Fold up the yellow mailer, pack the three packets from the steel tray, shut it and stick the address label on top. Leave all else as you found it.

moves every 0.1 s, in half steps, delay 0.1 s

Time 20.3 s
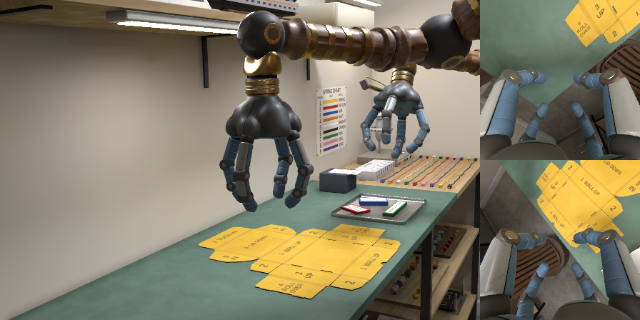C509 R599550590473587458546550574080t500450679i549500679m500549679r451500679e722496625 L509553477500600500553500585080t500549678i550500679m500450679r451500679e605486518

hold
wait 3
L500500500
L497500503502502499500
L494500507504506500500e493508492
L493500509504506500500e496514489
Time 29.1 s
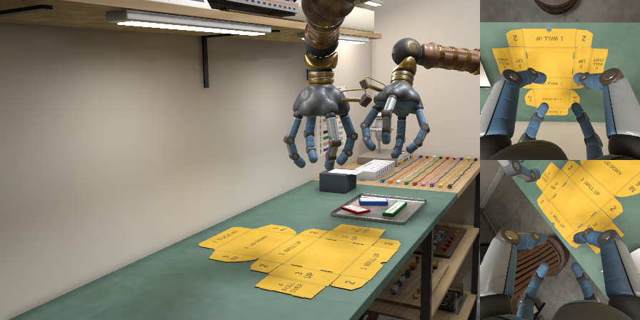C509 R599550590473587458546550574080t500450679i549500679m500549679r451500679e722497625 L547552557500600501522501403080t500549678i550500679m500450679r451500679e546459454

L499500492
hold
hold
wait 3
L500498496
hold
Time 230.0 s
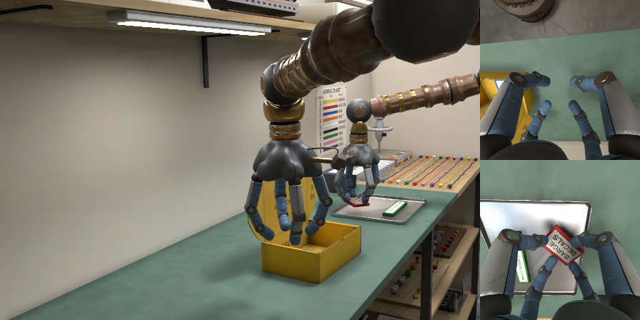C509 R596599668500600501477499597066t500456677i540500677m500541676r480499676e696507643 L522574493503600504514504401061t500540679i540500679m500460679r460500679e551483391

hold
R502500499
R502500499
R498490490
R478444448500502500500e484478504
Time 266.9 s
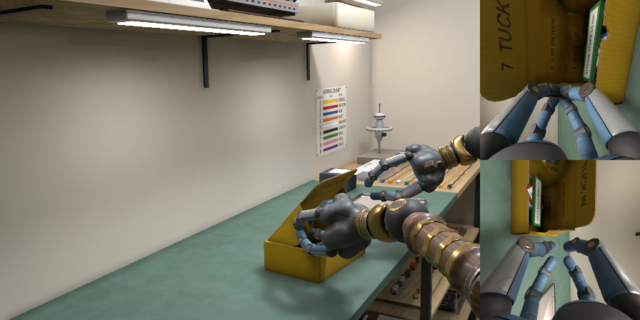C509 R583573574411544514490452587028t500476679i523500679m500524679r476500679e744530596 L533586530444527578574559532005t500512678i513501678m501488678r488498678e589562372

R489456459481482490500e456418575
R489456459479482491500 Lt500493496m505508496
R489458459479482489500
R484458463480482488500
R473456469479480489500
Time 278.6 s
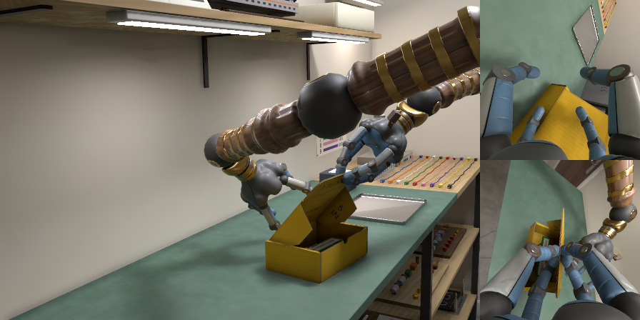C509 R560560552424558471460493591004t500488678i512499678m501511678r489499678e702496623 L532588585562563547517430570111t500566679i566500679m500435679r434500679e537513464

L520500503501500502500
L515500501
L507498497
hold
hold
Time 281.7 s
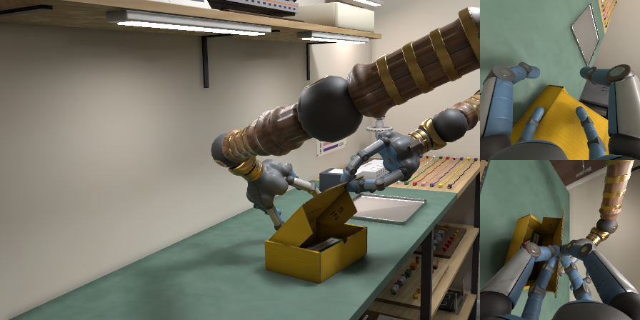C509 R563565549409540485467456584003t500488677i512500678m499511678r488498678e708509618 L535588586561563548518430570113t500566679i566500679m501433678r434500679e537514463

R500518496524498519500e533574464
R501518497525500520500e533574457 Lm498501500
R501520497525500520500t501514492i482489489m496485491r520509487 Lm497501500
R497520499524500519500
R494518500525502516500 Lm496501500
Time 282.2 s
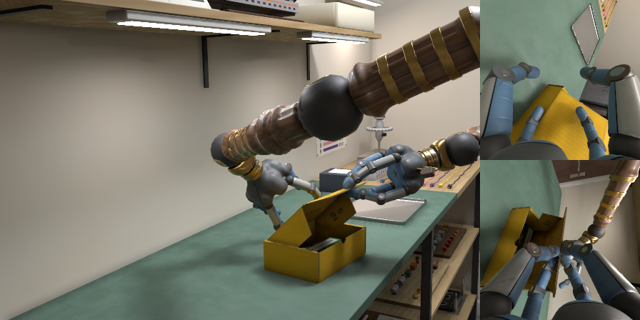C509 R564569548404525490476435572002t500489677i513500678m499510678r488498678e719528607 L534588586561563547518430569112t500566679i566500679m502434679r434500679e538514463

R493518503527502513500 Lm495501500
R493518503527502513500e511548462
R491518505525502514500e511550457 Lm493500500
R491518505525504514500t501514491m497484490r521510486e514552452
R491520505525504516500e518560440 Lm492499500
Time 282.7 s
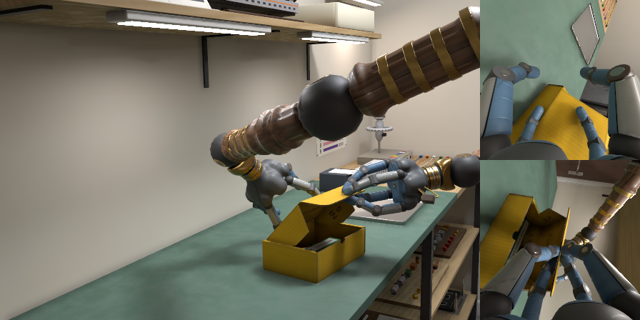C509 R563572549401513495487418556003t500488678i513501678m500511678r488498678e725542594 L534588586561563547519430569111t500566679i566500679m503435679r434500679e538514463

R490518508526504518500e514558437 Lm492499500
R490518508524506519500e508554437 Lm491499500
R488520509524506517500e492536458
R489522511525506516500e471510498 Lm491499500
R491522510524506517500t501514491i480488488m496484490r521511486
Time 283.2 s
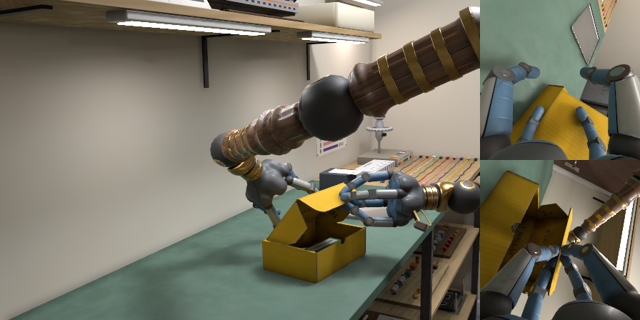C509 R561576550400494499505407536004t500488678i513501678m501511678r488498679e726552583 L534588586561563548519430569112t500566679i566500679m502435679r434500679e538514463

R492516507514504510500 Lm491499500
R495508504507504502500
Lm492498500
hold
Rt501512493i483493490m496486492r518506488
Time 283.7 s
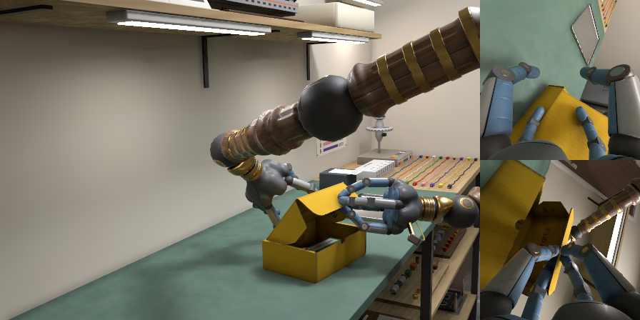C509 R560577551401488499511405530005t500488678i513502678m501512678r488498679e723552585 L534588586561563548519430569112t500566679i566500679m500435679r434500679e538514463

R498508505t500505497i494496496m498495497r507504496 L507498495500498500500
R497514508500504496500t500499500i501500500m500501500r499500500 L507496495503498503500
R497516508t500499500 L507496495503498503500
R498514505500504496500t500498500i501499500m498501500r498500500 L507498495503500503500
R498514505499504498500t500498499i501499499m497501499r497500499 L507498495504500505500
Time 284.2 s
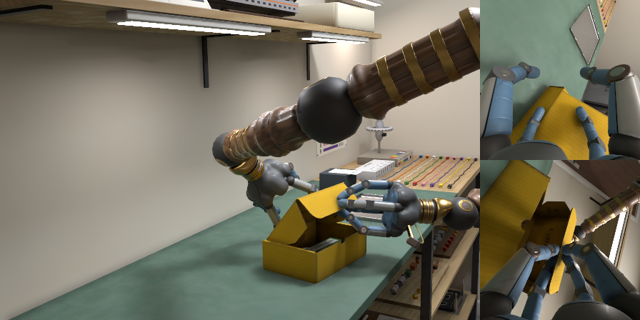C509 R560580552401489500510405529011t500485679i516503679m505516680r486499679e722552584 L534588586560563549522428566113t500566679i566500679m497434679r434500679e536515460

R498514505499504498500t500495499i504499499m496504499r494500500 L507496495504500505500e495496491
R498514505498504494500t500488499i510498499m495510498r489501500 L507498495503498503500m496500500
R498512505492502490500t500484500i517497499m494516498r485501500 L507498495501498504500m497500500
R500512504491502488500t500488501i515498500m493516498r487501500 L506498493501498504500m499500499
R500510506491502488500t500495501i507499501m492513499e513514478 L507500495503500503500
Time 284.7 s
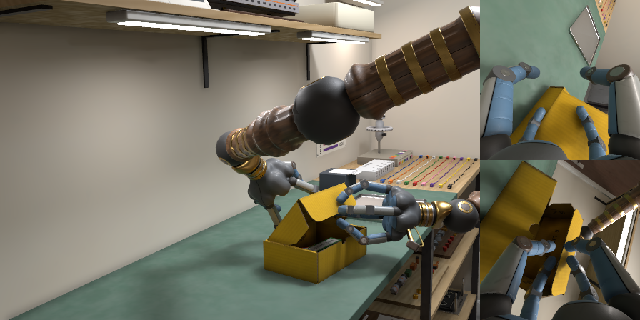C509 R559584552400494502506406533043t500469678i531500678m506532677r472499678e723554582 L535587586557564552525427564113t500566679i566500679m496434679r436502679e535514456

R501506502485510489500i501500501m492508500e519528454 L506500493503500503500m500500499r497497500
R501502497480518488500m491503502 L507502495501500504500m501500500r496496500
R500500496478522487500t500503499i496500499m492501501r504500499 L507502495m502500500r495495500
R500500496476524488500t500508496i489500495m493491498r512500495 L505502496501500504500
R500502496476524488500t500513494i483500491m494484494r519500491 L505502496m501500501r494494501
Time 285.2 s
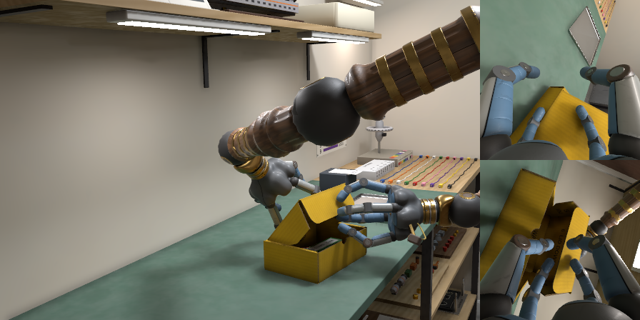C509 R560585551401506516503413549046t500472677i529500677m506537676r473500677e727560571 L535587585556564553526427563112t500566679i566500679m498434678r437502678e534515455

R499502498478522487500t500509496i487500493m494486495r514500493 L505502496503500503500m501500501r494494501
R500504496478522487500t500504499i495500498m493491498r508501497 L505500496503500503500m501500501
R500504494478524487500t500488505i514500507m492503506r488503505 Lr495496500
R499504492477524485500i515500508m490504508r486504506 L504500494501500504500
R500504494475522486500t500491504m488505507r487504504 Lr495497500
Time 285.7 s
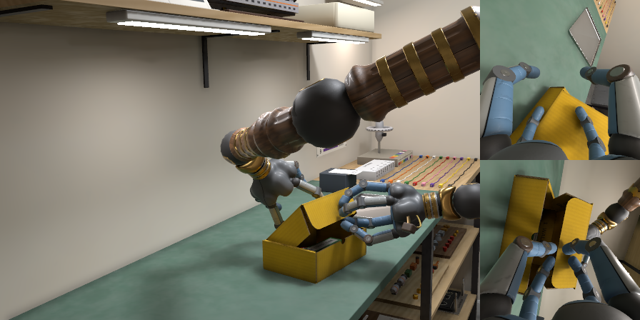C509 R561586550408521533506424564039t500471677i527500677m507529677r470499678e722565565 L536587585554565554527426562112t500566679i566500679m500434679r435499679e533515453

R500504496475522486500m489505505r495501502 L505500496503500501500m500500499r494497500
R501502497477522485500m491505503r501500500e464522467 L505500496503502503500
R500500496480524482500m492505502r503499499e453520473
R500498494483524479500 L506502493503500503500
R500498494484524476500 L506502493504500505500
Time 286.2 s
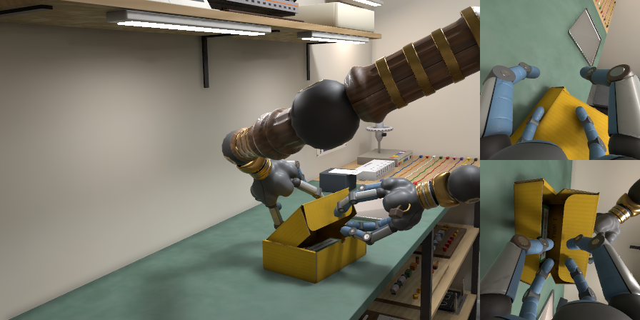C509 R561587549419539544510435576043t500468679i531500679m497531680r467500679e715569559 L536587585553565555528425560112t500566679i566500679m500434678r435500679e533515451

R502498493484524476500m499504501 L506500493504502505500
R502498493484524476500m500505501 L507500495504502505500r494496501
R500500494484522476500 L507500495505500507500
R502510495490514485500m501505501 L508500493506500510500r493496501
R507522495495506493500m502505501 L512500491509502514500m499499501
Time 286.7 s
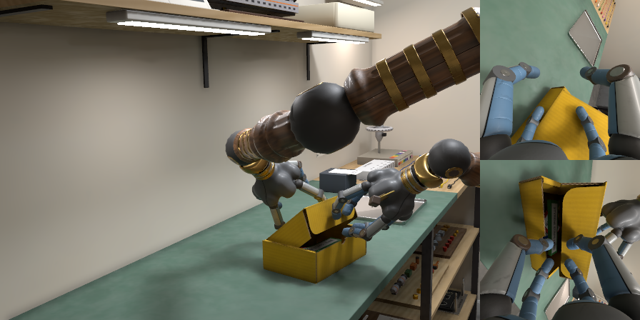C509 R562588547440561552514444582044t500468679i531500679m496532679r468500679e701577536 L536587584550565558532424557112t500566679i566500679m501435678r434501679e532516446

R507528497 L514500491513502517500
R507530497m502504501 L515502490515500516500
R506528498500500500500m502504501 L514502491514500514500m499500500r494495500
R503522497m502503501 L512502491511502513500e498508477
R504514499 L510504494r495495500
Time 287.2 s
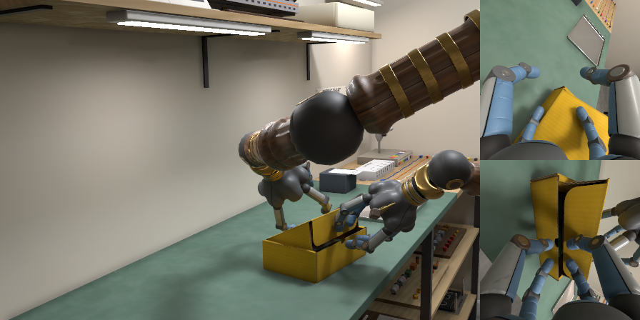C509 R563595546441561552514444582045t500468679i531500679m498533679r468500679e702577538 L538586583542564565542423549112t500566679i566500679m501434679r434500679e531519438

Rm503503502 L507504497503500503500m498500500
R501500502m503502502 L506504498501500502500
hold
R502498499
R515494488m503503501 L510504498504500505500m497500500
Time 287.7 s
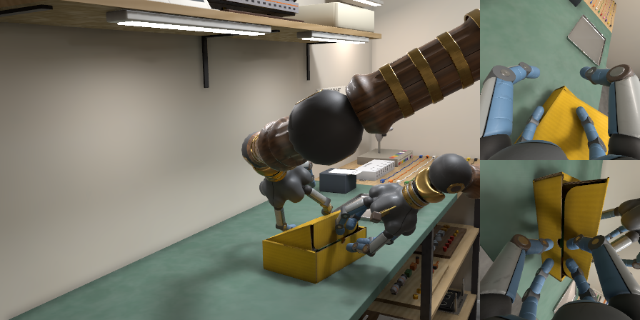C509 R564596546441561552514444582044t500468679i531500679m499532679r468500679e702577539 L538586583541564566543423547112t500566679i566500679m501434679r433500679e531519437

R530488478 L512504498508502510500
R542476482m503503501e512488543 L515506494515502516500r496495501
R549468494m500499499e513482555 L513506495519500521500m499500499r497495501
R548466503m499498499 L513506495519500523500
R542470503m498498499 L512508493519500521500m499499499
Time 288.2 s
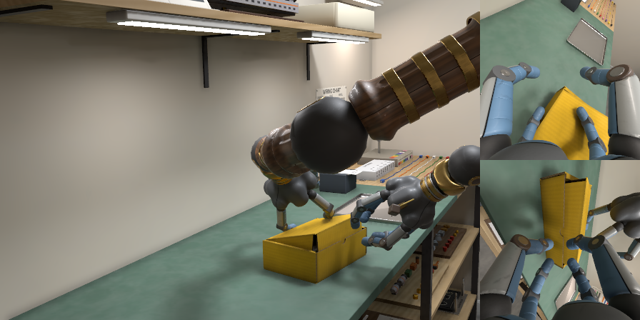C509 R574590542440561552514444582046t500468679i531500679m501533679r468500679e707573551 L540586582533560573554425538112t500566679i566500679m499435678r433500679e531522430

R535476502 L510508494515498518500m500499500r498495500
R527480503 L507506495511498513500r498495500
R518488502 L506506498507500508500m500499501
Rm500499500 L503506501504500505500
Lr499495501
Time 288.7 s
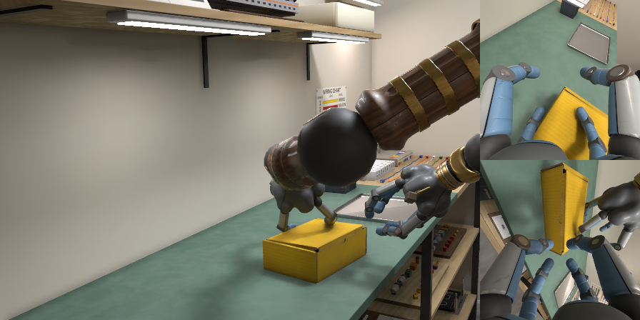C509 R580586543441562552514444582045t500468679i531500679m500532679r468500679e709571555 L541587581527557578561427532113t500566679i566500679m500434679r432500679e532525425

Lm500499500
L502502499m501500500r500495501
Lr500495500
hold
R501500502 Lr500495500
Lm499500500
Lr500495500
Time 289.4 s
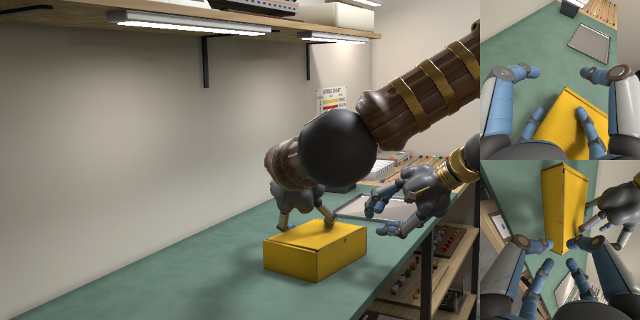C509 R580586543441562552514444582044t500468679i531500679m500532679r468500679e709571555 L541587581527557578561427532113t500566679i566500679m501434679r433500679e533525425

Lm499501500
hold
R517494504t500502499i498500499m500498499r502500499 L502492499t500495500i495500500m500505500r505499500
R544482515t500505498i494500497m500493497r507500497 L502470499t500489500i489500500m500510500r511500500e489480500
R552480519t500501500i499500500m500498500r502500500 L504460494496504506500t500488500i488500500m500512500r512502500e477460502
R531488509t500503499i496500498m500495498r505500498 L510472481486512514500t500488500i488500500m500512500r512501500e471444509
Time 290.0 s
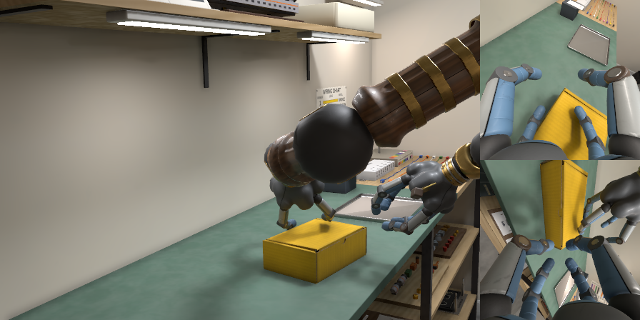C509 R586583545441561552514444582037t500471678i528500677m500528677r471500677e712569559 L540583581527557578562428532099t500558679i559500679m500440679r440499679e531523425

R510496503t500505498i492500497m500492497r508500497 L514492469479518519500t500487500i488500500m500513500r512500500e470436518
Rt500499501i501500501m500502501r499500501 L511496466476520520500t500487500i488500500m500513500r512500500
L511498466473522519500t500487500i487500500m500513500r513500500
Ri506500503 L514496469473522519500t500487500i487500500m500513500r513500500
L516498468474520521500t500487500i487500500m500513500r513500500
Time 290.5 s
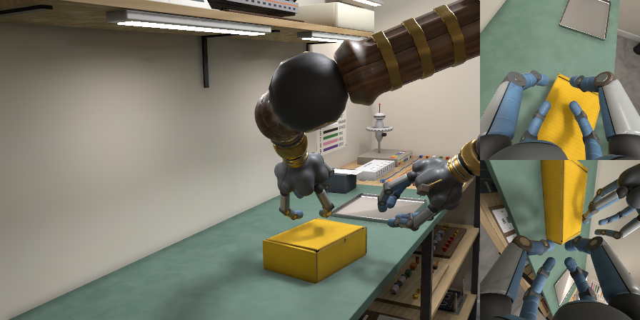C509 R588583546441562552514444582039t500471679i529500678m500529678r471500678e715568562 L544582571527578556580449532055t500536679i539500679m500461679r461500679e523502430

L516498468474520521500t500487500i487500500m500513500r513500500
L514498469474522521500i487500499m500514499r513500499e492438546
L514498469474522521500t500494499i493500499m500507499r507500499e495440549
L514498469474520521500t500496499i494500499m500506499r506500499e500446549
L516498468473520519500i497500499m500503499r503500499e504454550
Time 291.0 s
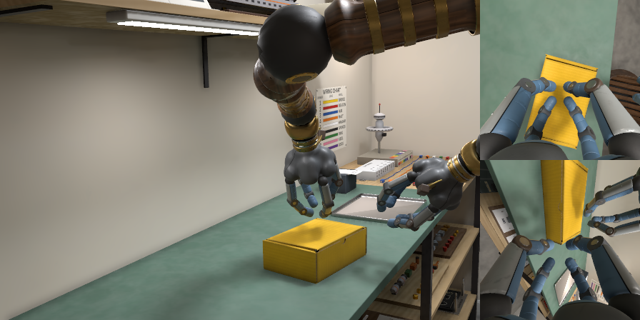C509 R588583546441562552514444582040t500470679i530500679m500529679r471500679e715568562 L547583562518593531594474524026t500522679i524500679m500477679r476500679e521486441

L515498466473520519500t500494497i492500496m500509496r508500496e507454551
L515498466474520521500t500500501i498500500m500501500r502500500e509456552
L514498469474520521500t500498499i496500498m500504498r504500498e513460557
L516500468474520521500t500495497i492500496m500508496r508500496e517462560
L515512473479516517500t500501500i502500501m500498501r498500501
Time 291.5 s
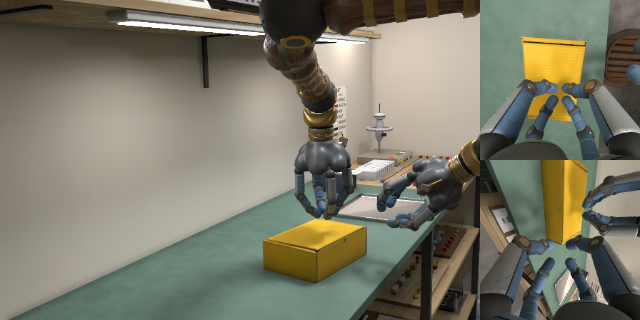C509 R588583546441562552514444582040t500470679i530500679m500529679r471500679e715568562 L550583552503600506600497509014t500517677i516500676m500484676r483500676e523473455

L513532482t500504502i504500503m500495503r496500503
L507542491496502501500i506500504
L502536495
L501522497
L502512499
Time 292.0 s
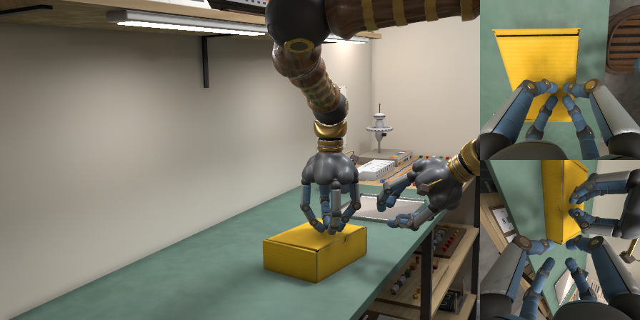C509 R588583546441562552514444582040t500470679i530500679m500529679r471500679e715568562 L551592549499600500600501505022t500521679i520500679m500479679r479500678e525478458

L502508499
L502508499
L501508497
L501508497e503500507
L501508497e503500507
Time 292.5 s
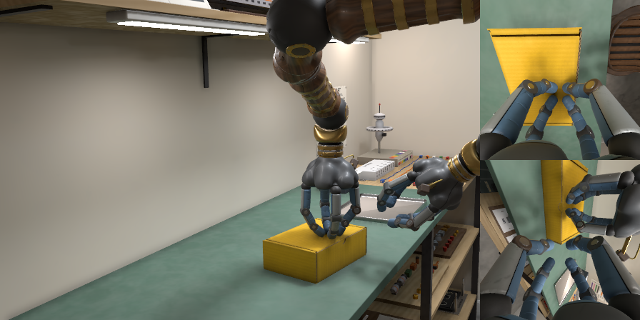C509 R588583546441562552514444582040t500470679i530500679m500529679r471500679e715568562 L551594550499600500600501505022t500521679i520500679m500479679r479500678e525478459

Le502508499
hold
hold
Li501499501
hold
hold
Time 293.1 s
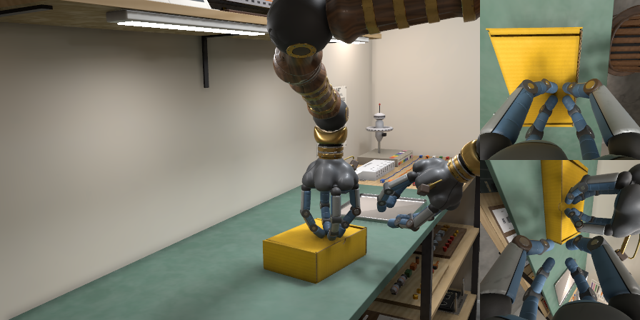C509 R588583546441562552514444582040t500470679i530500679m500529679r471500679e715567562 L551594550499600501600501505022t500521679i520500679m500479678r479500678e525479459

L501502497i502499501
hold
Lm500499501
R500498496
hold
Li503499501
hold
L501500497m500499501
L501484497
L500462500
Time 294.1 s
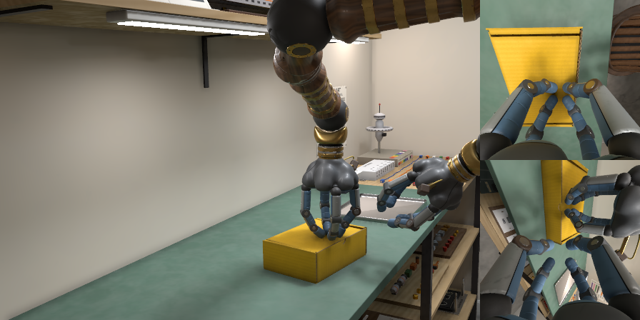C509 R588583546441562552514444582040t500470679i530500679m500529679r471500679e715567562 L551594550499600500600501505022t500521679i521500679m500479679r479500678e525478459

L498448501i499500500e497472497
Re499506496 L497444503m500500499e497466499
R502500499 L493444505e497470499
L495448504e499472503
Re497502497 L495464504e501482502
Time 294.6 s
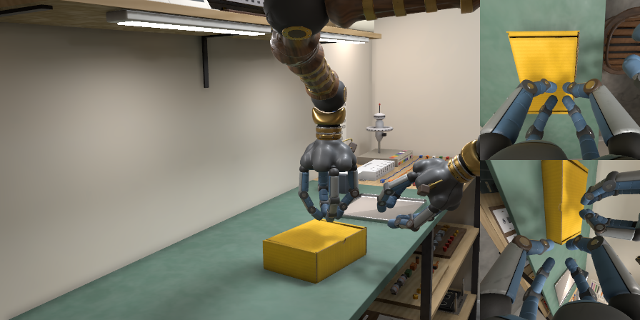C509 R588583546441562552514444582040t500470679i530500679m500529679r471500679e715568562 L550580551499600501600501505022t500521679i521499679m500479679r479500678e524469457

hold
hold
hold
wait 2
L502498499
L503498501
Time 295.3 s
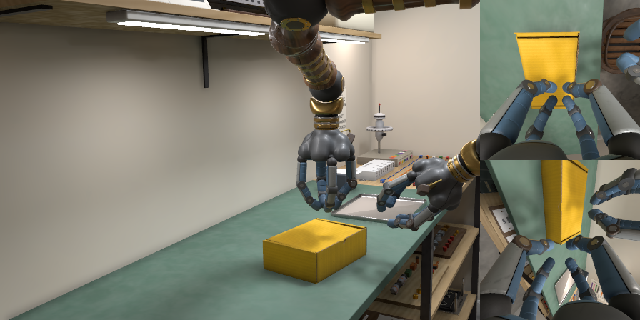C509 R588583546441562552514444582040t500470679i530500679m500529679r471500679e715568562 L549577551499600500600501505023t500521679i521499679m500479678r479500678e524469457

hold
hold
hold
B500498498
B499489492
B497477483
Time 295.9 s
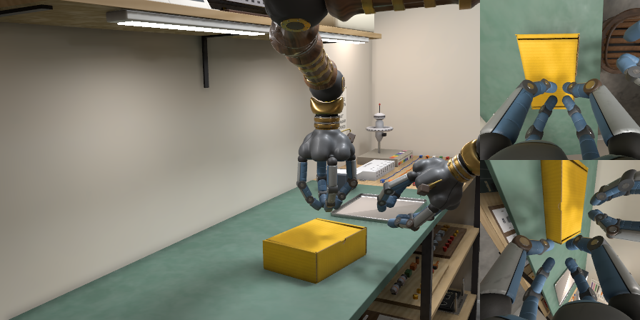C509 R589583547441562552514444582040t500470679i530500679m500529679r471500679e715568562 L550577553499600501600501505023t500521679i521499679m500479678r479500678e524469458

B495464474
B493454466
B492447461
B492445459
B492445459
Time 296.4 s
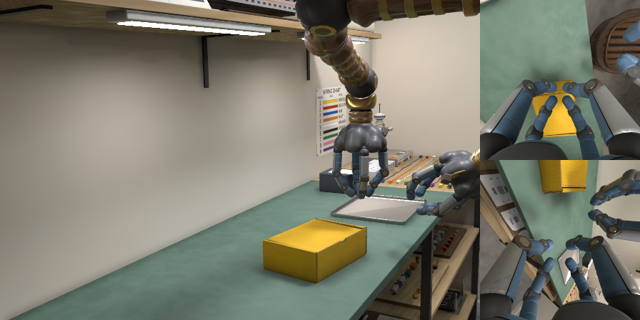C509 R618583574448562559524444580040t500470679i530500679m500529679r471500679e742567572 L581577585499600500600501492023t500521679i521499679m500479679r479500678e541469490

B492448461
B493455465
B494464472
B496475480
B498487490
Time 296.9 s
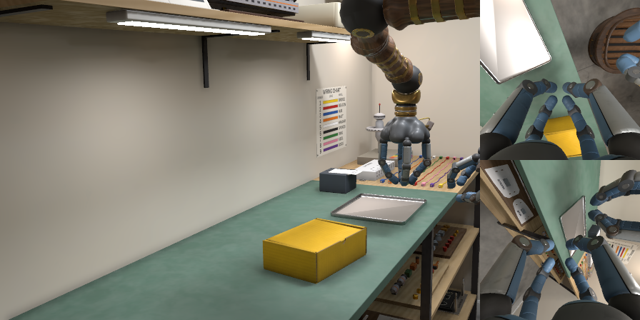C509 R655583600456562565535445576040t500470679i530500679m500529679r471500679e780568581 L619577615499600500598501479023t500521679i521499679m500479679r479500678e569469530

hold
hold
hold
hold
hold
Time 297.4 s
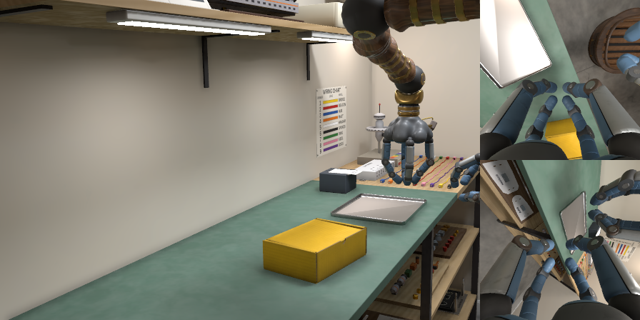C509 R654583599457562566535444575040t500470679i530500679m500529679r471500679e781568581 L618577615500600501598500479023t500521679i521499679m500479679r479500678e570469531

hold
hold
hold
hold
R498500505 L493498494
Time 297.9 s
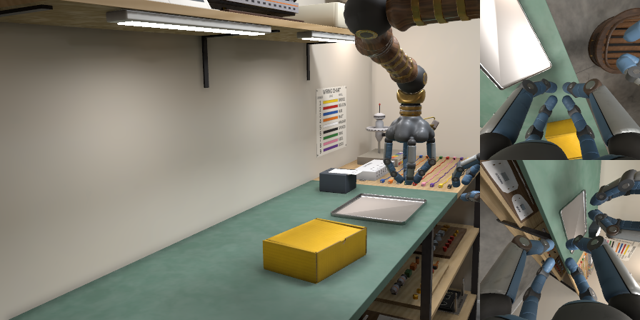C509 R655583600456562566535444575040t500470679i530500679m500529679r471500679e782568581 L619577615499600501598501479023t500521679i521499679m500479679r479500678e570469531

R492502540503496501500 L464496478500496500500
R482504577503492503500 L429494459500494500500e463492448
R479504596504490505500 L412494450500492500500e458490435
R480504598504490505500 L412494448500492500500e462492435
R479502596504490505500 L412494450500492500500e464496434
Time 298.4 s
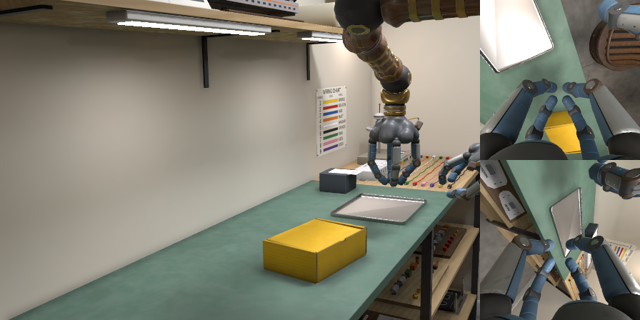C509 R650584620451559564531443576040t500470679i530500679m500529679r471500679e786564587 L601576605499600501599501484023t500521679i521499679m500479678r479500678e561466517

R480502598504490505500e509484518 L412494450500492500500e469494437
R480504598504490505500e505482536 L412494450500492500500e475494439
R480504598504490505500e504476550 L414494449498492501500e477496440
R478502600504490505500e501472547 L413492452498492501500e480496443
R480502600505490507500e498472546 L414494454500494500500e483496444
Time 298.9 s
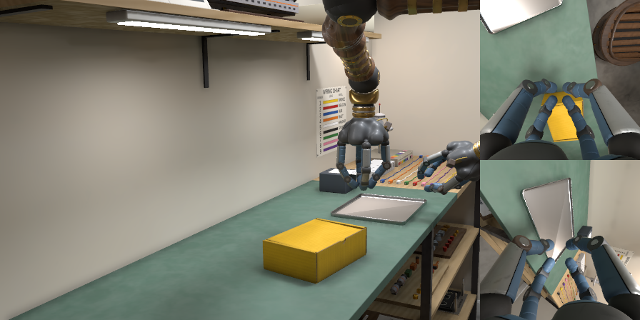C509 R643586647444555561527442577040t500470679i530500679m500529679r471500679e787558597 L577575592499600500600501492023t500521679i521499679m500479679r479500678e553464498

R480504598505490507500e496468551 L415494451500494500500e486498446
R480504598506490504500 L415494451500492500500e487502449
R480502598506490504500 L413492452500492500500e489502449
R480502598504490505500 L415494451500492500500e492498456
R480504600504490505500 L415494451498492501500e494500462
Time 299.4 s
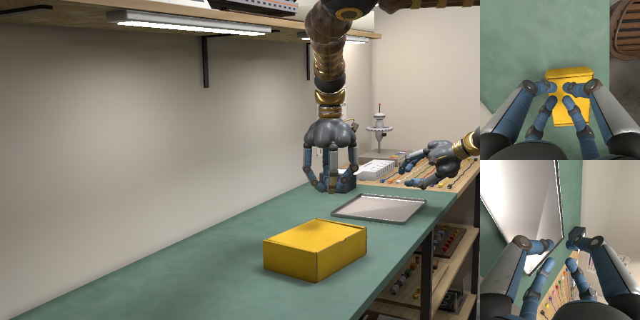C509 R637587674436550558522440577040t500470679i530500679m500529679r471500679e784549611 L552574579500600501600500499023t500521679i521499679m500479679r479500678e550463482

R480502600504490505500 L415492451498492501500e495504464
R481502597504490505500 L413492452500492500500e496506461
R480502598504490505500 L418492454500492500500e497508469
R480504598504490505500 L453496471e499504487
R480504598504490505500 L488498490e500502506
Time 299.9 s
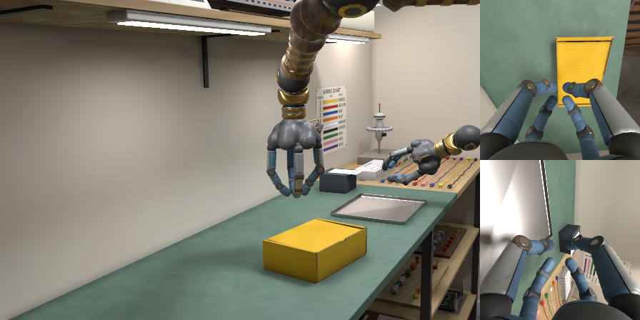C509 R630589701429546554518438576040t500470679i530500679m500529679r471500679e776536626 L531572568501600500600499505023t500521679i521499679m500479679r479500678e548463472

R480504600504490505500 Le501502508
R481500601506490504500
R481504597505490502500
R483502590503492503500 L501498497
R490494557503496503500
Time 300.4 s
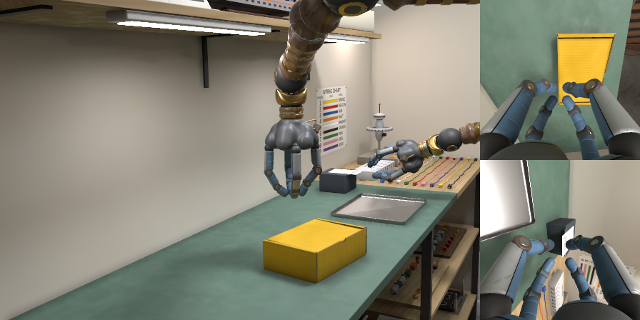C509 R624591728423541548513436576040t500470679i530500679m500529679r471500679e757520639 L531572568500600500600500505023t500521679i521499679m500479679r479500678e548462472

R496492519
hold
hold
hold
R502500499
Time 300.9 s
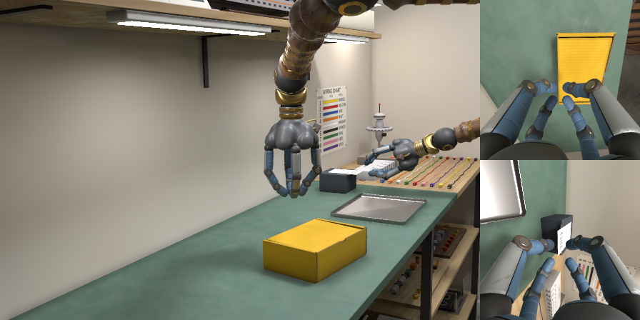C509 R623590731422540548513435575040t500470679i530500679m500530679r471500679e755519639 L531572567500600500600500505023t500521679i521499679m500479679r479500678e548462471

R502500499 L503500501
R504500500 L503500503
hold
hold
R504498499
